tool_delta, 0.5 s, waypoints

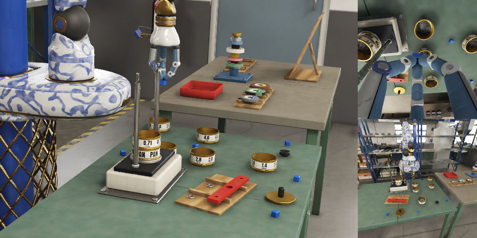R -30 373 1762, 0 100 0, 80 0 60, 5, tips 0 -11 147, 9 6 148, -8 5 147. Base. Camera 1384, 1 28 96, 100 -4 0

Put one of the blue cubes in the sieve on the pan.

R457424420501500496495t500506497i493495496m507497496 B500500500
